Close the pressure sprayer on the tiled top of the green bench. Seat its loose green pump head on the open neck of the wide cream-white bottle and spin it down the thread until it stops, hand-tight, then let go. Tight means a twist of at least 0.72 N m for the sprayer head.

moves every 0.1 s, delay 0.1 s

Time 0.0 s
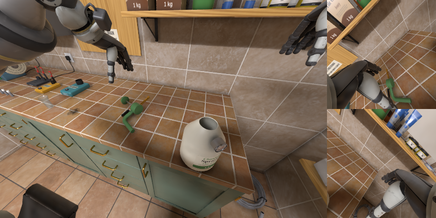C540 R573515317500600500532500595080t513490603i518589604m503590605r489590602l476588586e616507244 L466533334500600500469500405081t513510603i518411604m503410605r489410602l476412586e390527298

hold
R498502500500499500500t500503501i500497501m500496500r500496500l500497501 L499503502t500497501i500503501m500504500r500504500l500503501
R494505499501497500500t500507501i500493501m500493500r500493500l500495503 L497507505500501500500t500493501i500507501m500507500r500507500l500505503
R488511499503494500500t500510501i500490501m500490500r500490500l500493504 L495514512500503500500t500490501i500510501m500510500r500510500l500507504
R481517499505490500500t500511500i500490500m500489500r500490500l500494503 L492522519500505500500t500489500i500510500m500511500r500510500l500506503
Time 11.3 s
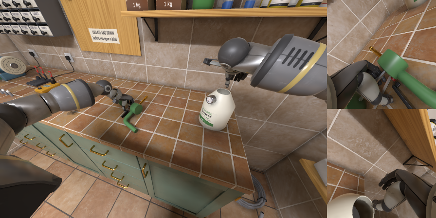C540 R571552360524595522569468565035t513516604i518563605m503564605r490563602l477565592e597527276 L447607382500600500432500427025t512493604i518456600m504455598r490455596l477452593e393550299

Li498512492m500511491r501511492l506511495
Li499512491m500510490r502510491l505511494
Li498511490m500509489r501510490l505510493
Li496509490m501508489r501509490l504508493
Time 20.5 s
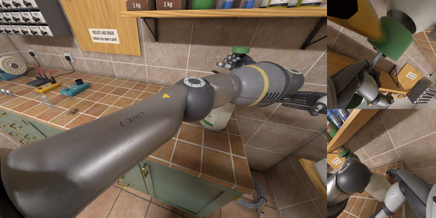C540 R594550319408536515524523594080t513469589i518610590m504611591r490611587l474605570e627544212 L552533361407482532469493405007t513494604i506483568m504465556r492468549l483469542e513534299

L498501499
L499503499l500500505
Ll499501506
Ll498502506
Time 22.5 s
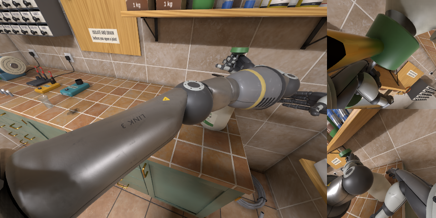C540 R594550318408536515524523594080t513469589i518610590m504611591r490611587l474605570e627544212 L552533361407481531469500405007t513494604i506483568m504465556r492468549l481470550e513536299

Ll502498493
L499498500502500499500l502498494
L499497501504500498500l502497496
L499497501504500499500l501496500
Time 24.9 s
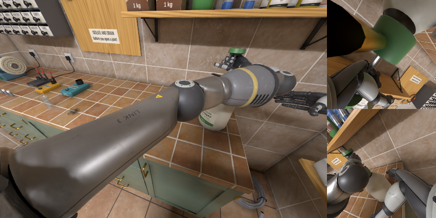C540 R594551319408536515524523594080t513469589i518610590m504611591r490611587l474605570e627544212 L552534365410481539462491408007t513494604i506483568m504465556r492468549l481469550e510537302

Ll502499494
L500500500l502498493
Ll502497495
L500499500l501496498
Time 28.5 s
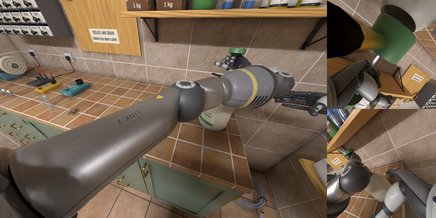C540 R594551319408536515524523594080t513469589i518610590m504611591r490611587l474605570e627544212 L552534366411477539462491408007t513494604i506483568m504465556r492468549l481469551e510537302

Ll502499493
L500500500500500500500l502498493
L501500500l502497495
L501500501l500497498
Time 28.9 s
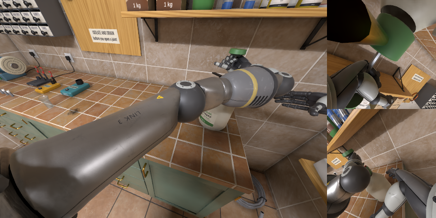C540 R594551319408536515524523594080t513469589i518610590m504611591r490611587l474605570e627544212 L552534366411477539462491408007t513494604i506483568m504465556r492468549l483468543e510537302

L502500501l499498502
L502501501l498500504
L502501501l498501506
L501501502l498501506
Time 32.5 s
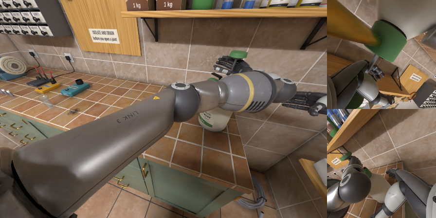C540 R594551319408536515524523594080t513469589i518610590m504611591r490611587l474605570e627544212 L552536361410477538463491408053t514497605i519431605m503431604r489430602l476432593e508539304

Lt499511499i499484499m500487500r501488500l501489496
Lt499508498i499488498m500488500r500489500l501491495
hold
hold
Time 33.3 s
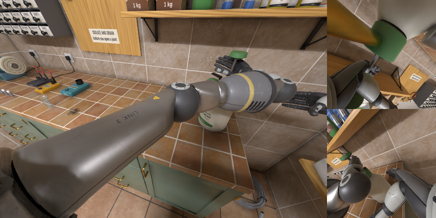C540 R594551319408536515524523594080t513469589i518610590m504611591r490611587l474605570e627544212 L552536361410477538463491408081t513510603i517411604m503411605r489410603l477415587e508539304

hold
hold
hold
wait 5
L501500500500503500500
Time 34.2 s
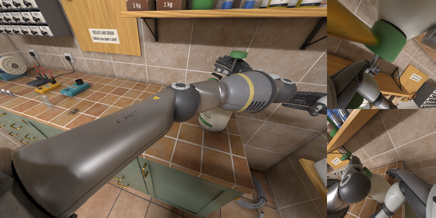C540 R594551319408536515524523594080t513469589i518610590m504611591r490611587l474605570e627544212 L552536361410477538463491408081t513510603i517411604m503411605r489410603l477414587e508539304

L502500500500507500500
L504501500500511501500
L506501500500515501500
L507501500500517500500e478498518
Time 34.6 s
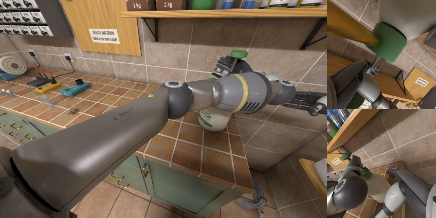C540 R594551319408536515524523594080t513469589i518610590m504611591r490611587l474605570e627544212 L553537361416477549452491413081t513510603i517411604m503411605r489410603l477414587e504539307

L507501501500518500500e478497517
L507501501500518500500
L507501500500518500500
L506501500500518500500
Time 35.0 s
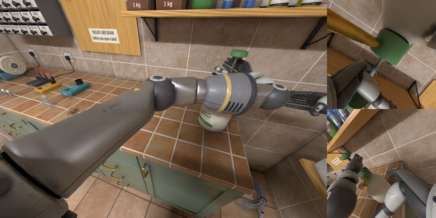C540 R594550318408536515524523594080t513469589i518610590m504611591r490611587l474605570e627544212 L557537362432477570430491429081t513510603i517411604m503411605r489410603l477414587e495539314

L505501500500519500500
R497501499501500502500 L504500500500519500500
R492501497503499503500 L503500499500518500500
R485502494505497505500 L503500499500518500500
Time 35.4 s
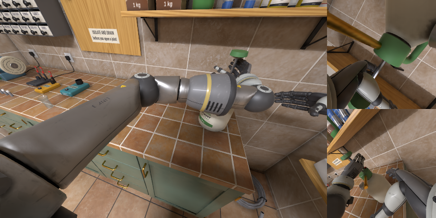C540 R593550318407534515524522595080t513469589i518610590m504611591r490611587l474605570e627544211 L560537362454477586413491451081t513510603i517411604m503411605r489410603l477413586e484539319

R479502494507495507500 L503500499500518500500
R476502500506495507500e499506502 L502500498500518500500e475495508
R475502507505496506500e499507510 L502500494499518500500
R475501512 L498500484497517500500
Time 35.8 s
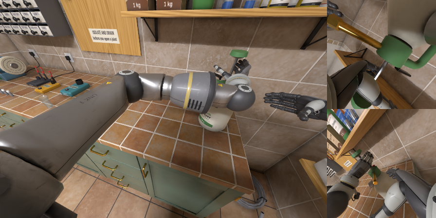C540 R584551317404524512516516598080t513469589i518610590m504611591r490611587l474605570e627546210 L562537362479477595403491476081t513510603i517411604m503411605r489410603l477413586e473539323

R476501513501500501500 L493502475495516500500
R475499506 L482503471493515501500
R474500497500502500500 L471506472491514501500
R474500489500503500500 L460508478491513501500e445497501
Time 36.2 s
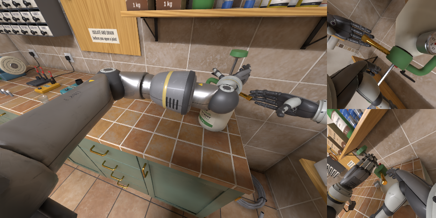C540 R573551320403522512515514598080t513469589i518610590m504611591r490611587l474605570e626549215 L557538351502486599401489501081t513510603i517411604m503411605r489410603l477413586e460538325

R478500483500503500500 L452510485491512502500
R490500477 L450511490491512502500
R505501473 L452512492490513501500
R523504477500499500500m499499501 L456514493490514501500
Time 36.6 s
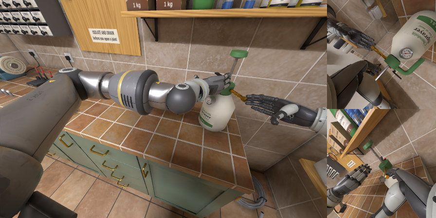C540 R567551313404522515519514597080t513469589i518610590m504611590r490611587l474605570e627546209 L538543344522499598403489521081t513510603i517411604m503411605r489410603l477413586e434538324

R537507485500498500500m500499501 L460515493490514502500
R545510498500497500500 L464516494489514502500
R547511511500496500500 L467515495489514502500
R543511523500496501500 L472515493490513501500
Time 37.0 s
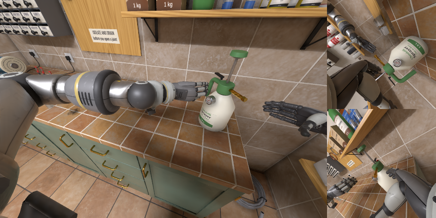C540 R583555308403522512516514598080t513469589i518610590m504610591r490611587l474605570e627543201 L522550341542515590410492543081t513510603i517411604m503411605r489410603l477413586e408537313

R537511532500497500500e499520537 L480512489492511500500
R530511539500497500500 L497509482494505500500e494495495
R523509542500497500500 L512505478496500501500e510501508
R512507528 L513503484e512504509
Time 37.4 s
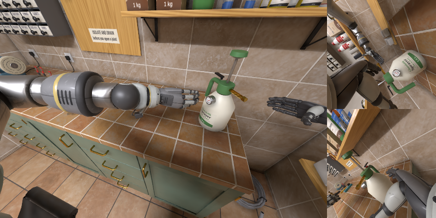C540 R598559323403521507510514599080t513469589i518610590m504610591r490611587l474605570e626551216 L517555334552524582416496554081t513510603i517411604m503411605r489410603l477413586e397534306

L505502494499499500500
hold
hold
hold
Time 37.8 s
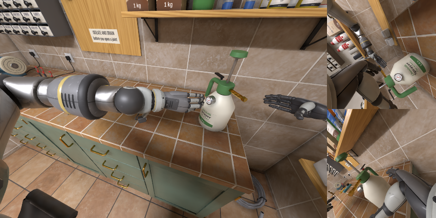C540 R599560327403522506509514599080t513469589i518610590m504610591r490611587l474605570e624554225 L519556331551525582415497553081t513510603i517411604m503411605r489410603l477413586e400535308

hold
R501500500
L501500500
L501501501
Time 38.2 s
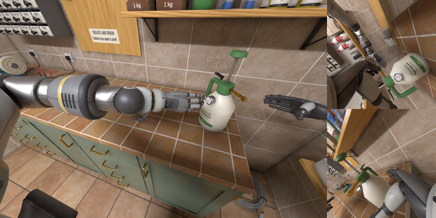C540 R600560327403522506510514599080t513469589i518610590m504610591r490611587l474605570e624554225 L519556331551526582415497553081t513510603i517411604m503411605r489410603l477413586e400535308

hold
hold
hold
hold
R504505522500499500500 L519501488500496501500
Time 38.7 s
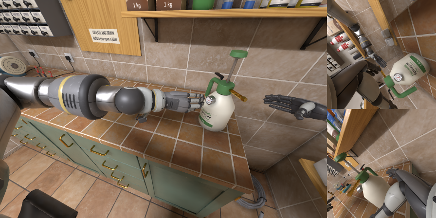C540 R600560327403522506510514599080t513469589i518610590m504610591r490611587l474605570e624554225 L519556332551526582415497553081t513510603i517411604m503411605r489410603l477413586e400535308

R506509543500497500500 L539501476500492500500
R503513552500496500500 L550502477500491500500e569514537
R498511547500497500500 L551501482500490500500e576510531
R495506534 L551499487501489500500e579507522
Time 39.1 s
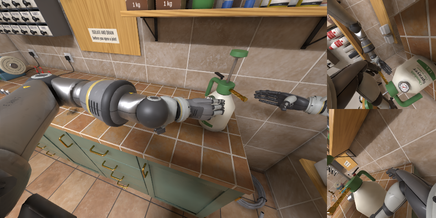C540 R601564344402521502505514599080t513469589i518610590m504610591r490611587l474605570e618556242 L535557323541526587410496544081t513510603i517411604m503411605r489410603l477413586e418539318

R495503522500499499500e479501532 L553499492500489499500e578507513
R498504512e487505518 L554501500500489500500e574505506
L553501507500489500500e567503499
L546499513500489500500
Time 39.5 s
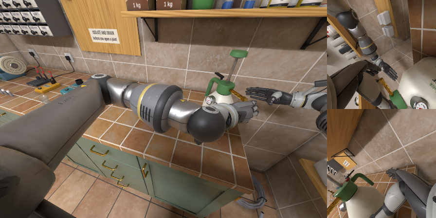C540 R599566353402522501504514599080t513469589i518610590m504610591r490611587l474605570e609557258 L558557322526526593404496528081t513510603i517411604m503411605r489410603l477413586e452542325

R500498499 L537498518500490500500
L520501525500493500500
L505502527500497500500
L489500523500501500500
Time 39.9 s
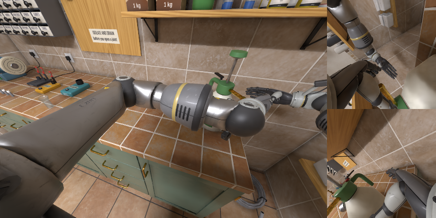C540 R600566353402522501504514599080t513469589i518610590m504610591r490611587l474605570e609557258 L570557331514526596401496515081t513510603i517411604m503411605r489410603l477413586e470543323

L479499516500504500500e470496506
L473499507501507500500e462496506
L470500501500510500500e456497504
L467500500500511500500e451497501
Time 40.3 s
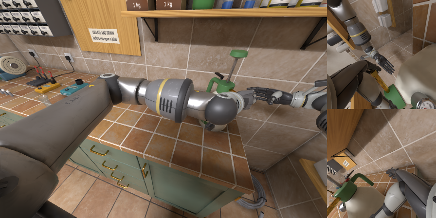C540 R599566353402522501504514599080t513469589i518610590m504610591r490611587l474605570e609557258 L562557336521526594403496523081t513510603i518411604m503411605r489410603l477413586e458542325

L466500502500512499500e448496497
L467500507500512500500
L468500512500512500500
L470501516500512500500
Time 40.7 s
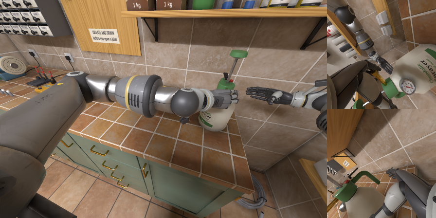C540 R600566353402522501504514599080t513469589i518610590m504610591r490611587l474605570e609557258 L548557338537525589408496539081t513510603i518411604m503411605r489410603l477413586e437540324

L472501520500512500500
L476500524500512500500
L480500527500511500500
L484500530499511500500m500501501
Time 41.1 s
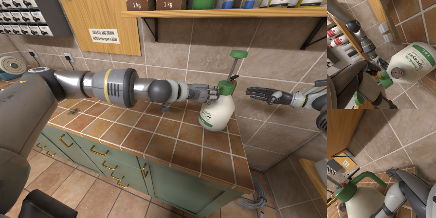C540 R600566353402522501504514599080t513469589i518610590m504610591r490611587l474605570e609557258 L537557347553525581417496555081t513510603i518411604m503409605r489410603l477413586e419536319

L487500531499511500500
L491500531500510500500m500502501
L495500529500509500500
L498500523500507500500m500503500
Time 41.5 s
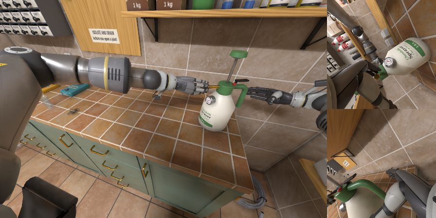C540 R600566353402522501504514599080t513469589i518610590m504610591r490611587l474605570e609557258 L532557360565525572426497567081t513510603i518411604m503409605r489410603l477413586e417524318

L499500515500505500500
L499500507m500503500
hold
hold
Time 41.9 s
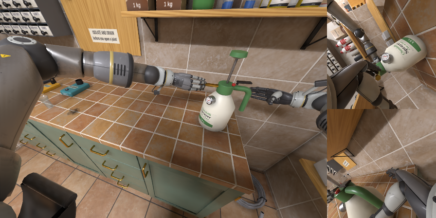C540 R600566353402522501504514599080t513469589i518610590m504610591r490611587l474605570e609557258 L532557365569525568431497572081t513510603i518411604m503410605r489410603l477413586e421519319

hold
hold
R499500500
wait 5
Lm500501501
hold
hold
Lm500501500
L500500500
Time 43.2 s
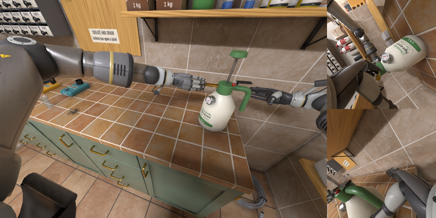C540 R599566353402522501504514599080t513469589i518610590m504610591r490611587l474605570e609557258 L532557365569525568430497572081t513510603i518411604m503411605r489410603l477413586e420519319

hold
hold
hold
hold
Lm500500499
hold
hold
hold
Lm500500501
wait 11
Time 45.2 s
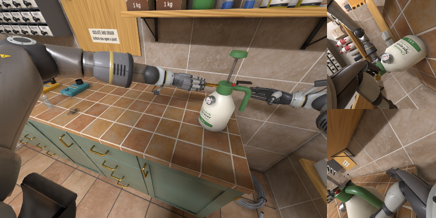C540 R599566353402522501504514599080t513469589i518610590m504610591r490611587l474605570e609557258 L532557365569525568430497572081t513510603i518411604m503411606r489410603l477413586e420519318

hold
hold
Lm500499499
hold
hold
hold
Lm500501501
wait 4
R493500500 L492500498
R485500499 L483500495500498500500
R477499496 L473502488500496500500
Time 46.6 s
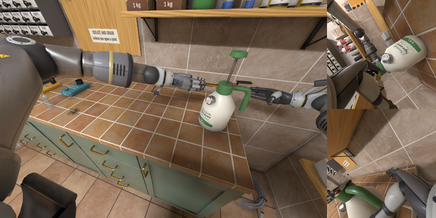C540 R598566353402522501504514599080t513469589i518610590m504610591r490611587l474605570e609557257 L531557365569525568430497572081t513510603i518411604m503411606r489410603l477413586e419519318

R473499493 L468505480500494500500
R476500487 L470509470500493500500
R483500482500501501500 L475512462500492500500
R491500475500502501500 L481512458500492500500
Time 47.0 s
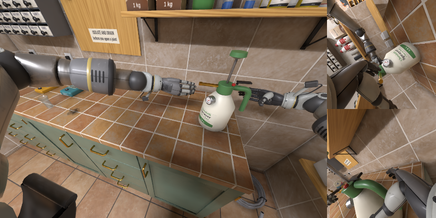C540 R588566350402522501504514599080t513469589i518610590m504610591r490611587l474605570e613561250 L518559357563525574425497566081t513510603i518411604m503411606r489410603l477413586e405524311

R496500470500503500500 L486511460500492500500
R498500468500503500500 L491508470500494500500
R495500468500503500500 L495505481500496500500
R491500469500503500500 L499502491
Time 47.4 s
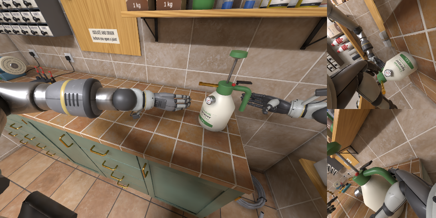C540 R585566338403522505508514599080t513469589i518610590m504610591r490611587l474605570e619563235 L511564341554526580418497557081t513510603i518411604m503411606r489410603l477413586e394538303

R487500470500503500500
R483500473500503500500
R479500475500503501500 L500500500
R475500478500503501500e505487477
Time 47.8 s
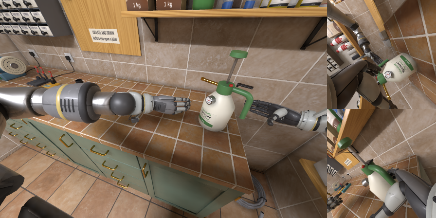C540 R580566325403522510513514598080t513469589i518610590m504611591r490611587l474605570e623560219 L511564338553526581417497555081t513510603i518411604m503411606r489410603l477413586e393539302

R474500481500503500500
R475499482500502500500
R480500482500502500500m499500500 L502501498
R494500479 L508502492500498500500
